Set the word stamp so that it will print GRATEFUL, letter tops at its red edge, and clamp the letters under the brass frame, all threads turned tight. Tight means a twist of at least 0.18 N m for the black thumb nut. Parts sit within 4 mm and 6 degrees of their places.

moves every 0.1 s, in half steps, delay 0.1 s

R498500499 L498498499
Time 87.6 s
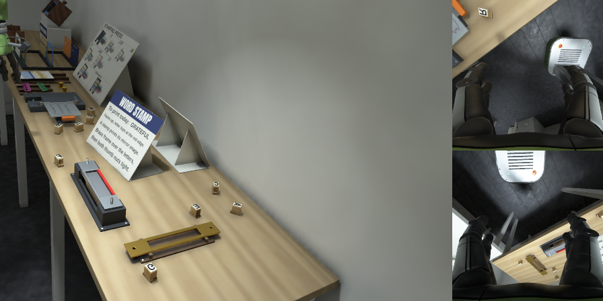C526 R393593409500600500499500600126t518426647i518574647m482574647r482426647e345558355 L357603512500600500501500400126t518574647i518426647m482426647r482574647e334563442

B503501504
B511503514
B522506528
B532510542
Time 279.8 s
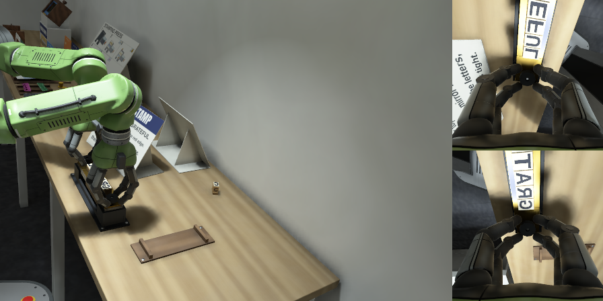C526 R459632438500600500585501553017t518483647i518517646m482517647r482483647e389583408 L431632479500600500423500436017t519516646i518483647m482483647r482517647e357573503

R497490500500486500500 L499490499500486500500
R499484499500468500500 L499484499500468500500
R499482499500434500500 L499482499500436500500
R499484499500404500500 L499484501500408500500
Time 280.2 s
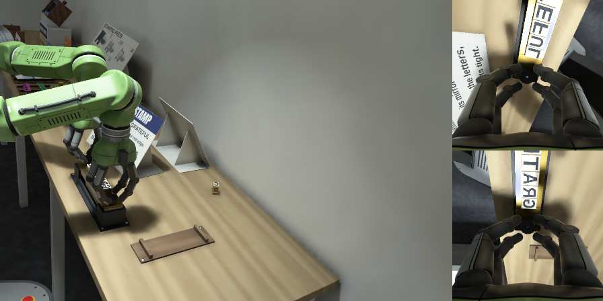C526 R459630438500600500571500571017t518483647i518516646m482517647r482483647e389581408 L431630479500600500440500420017t519516646i518483647m482483647r482516646e358573503

R497490500500386500500 L497490500500390500500
R497494500500382500500 L497496500500386500500
R497498500500380500500 L499498499500386500500
R497500500500382500500 L500498500500386500500
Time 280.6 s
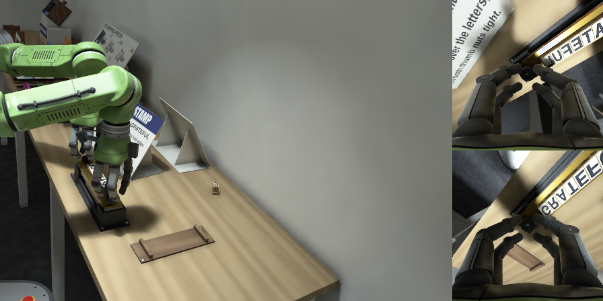C526 R458628438500600500507500600017t518483647i518516646m482517647r482483647e389579408 L431629479500600500504500400017t519516646i518483647m482483647r482516646e358575502

R500500500500382500500 L500498500501386499500
R500500500500382500500 L497500500500388500500
R499498499500380500500 L496500499500386500500
R497498500500382500500 L497500500500386500500
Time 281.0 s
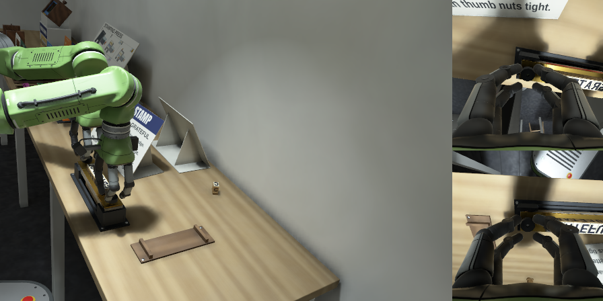C526 R459629438500600500431500572017t518483647i518516646m482517647r482483647e389577408 L431629479500600500574499433017t519516646i518483647m482483647r482516646e358578502

R497498500500382500500 L499500499501388501500
R497498500500382500500e499480499 L500498500501386501500
R499500499500380500500 L499498499500386500500
R499498499500380500500 L497500500500386500500
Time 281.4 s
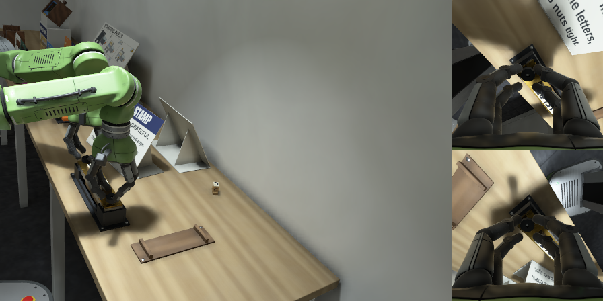C526 R458628438500600500400500497017t518483647i518516646m482517647r482483647e388574407 L431628479500600500600500507017t519516646i518483647m482483647r482516646e359580502

R497500500500382500500 L497500500500386500500
R497500500500388500500 L497500500500392500500
R497510500500422500500 L499510499500426500500
R499518499t500502500i500498500m500498500r500502500 L499520499t500498500i500502500m500503500r500498500
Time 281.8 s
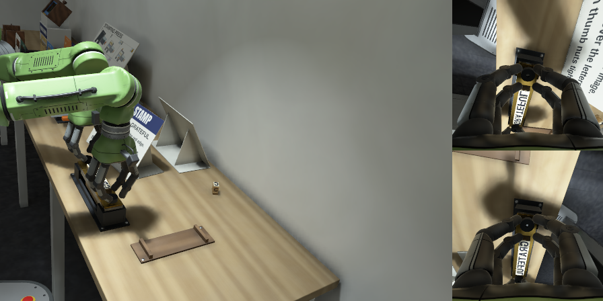C526 R458629438500600499433499426017t518483647i518516646m482517647r482483647e388571407 L431629479500600500567500574017t519516646i518483647m482483647r482516646e359583502

R500518500t500505500i500496500m500495500r500505500 L500520500500494500500t500495500i500505500m500505500r500495500
R500512500i500495500m500495500r500505500 L497512500m500505500
Rt500505500i500495500m500495500r500505500 Lt500495500i500505500m500506500r500495500
R496500499500500500500t500505500i500495500m500495500r500505500 L497500500t500495500i500505500m500506500r500495500
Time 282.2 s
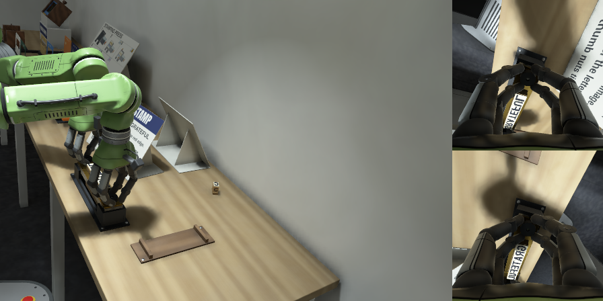C526 R459632438500600499438499422009t518488647i518513646m482513647r482487647e388571407 L431632479500600500562500579009t519512646i518487647m482488647r482512647e359584502

Rt500505500i500495500m500495500r500505500 Lt500495500i500505500m500506500r500495500
R497500500500504500500t500506500i500495500m500500499r500503500 L499500499500506500500t500495500i500505500m500506500r500499500
R497500500500544500500t500503499i500498499m500496499r500504499 L499500499500542500500t500495500i500505500
R497500500500590500500t500507496i500491495m500489495r500511495 L497500500500586500500t500496498i500506497m500507496r500493497
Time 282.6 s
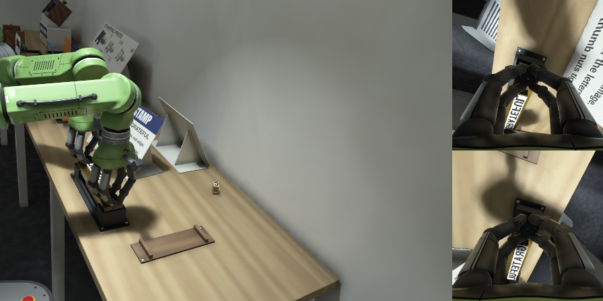C526 R459632438500600499435499424001t518492648i518509647m482511647r482490647e388571407 L431632479500600500565500576000t519507647i518491647m482492648r482510647e359584502

R497500500500618500500t500511493i500484491m500482491r500517491 L497500500500612500500t500493496i500511494m500512493r500487494
R497498500500624500500t500513493i500482491m500481490r500519490 L497500500500618500500t499488494i500519490m500518490r500479491
R497498500499624499500t500512494m500482491 L499498501499618499500t499487494i500520490m500519490r500479490
R499496499499624499500 L499496501499620499500t499487494i500521490m500517491r500481491
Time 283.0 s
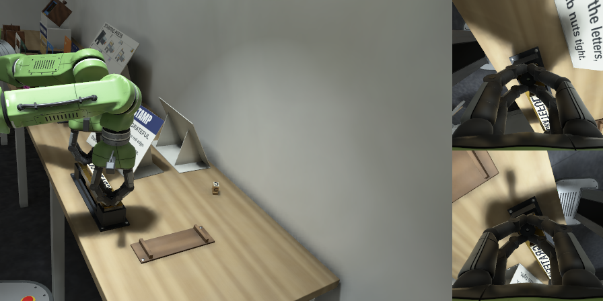C526 R458633438499600500400499494000t519494646i518506645m482506645r482494646e388574407 L431633479500600500600500510000t519504646i518493646m482498645r482505645e358582502

R499496499499624499500 L497496500500620500500m500517491
R499496499501624499500e500506500 L499496499501620499500e500494500
R499496499501624499500 L499498499499618499500
R497498500500624500500 L499498499499618499500
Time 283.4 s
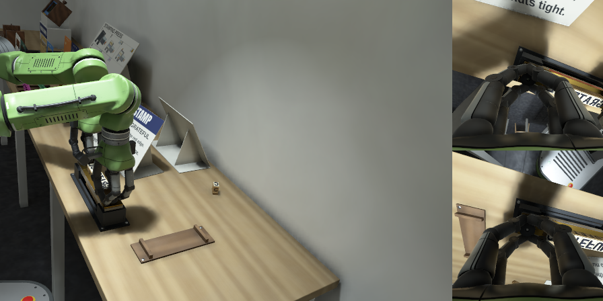C526 R459632438500600500431500573000t519494646i518506645m482506645r482494646e388577407 L431633479500600501573500432000t520501645i518495646m482499645r482505646e358580502

R497498500500624500500 L497498500500620500500r500481490
R497496500500624500500 L499498499500620500500
R497496500500624500500 L499498499500618500500
R497496500500624500500 L499498499500618500500m500517491
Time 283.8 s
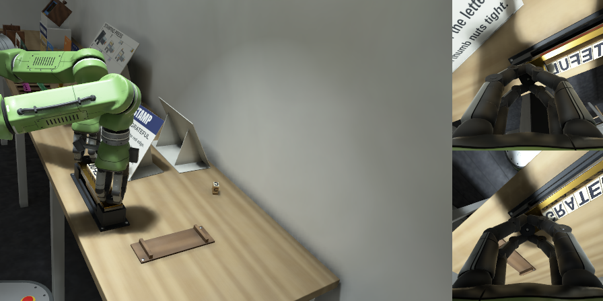C526 R459632438500600500512500599000t519494646i518506645m482506645r482494646e388579407 L431633479500600500499500400000t520501645i518495646m482499645r482505646e358578502

R497498500500624500500 L496496499500620500500
R497498500500618500500 L496498499499614499500
R497496500500580500500 L497498500499578499500
R497496500500534500500 Lm500516491
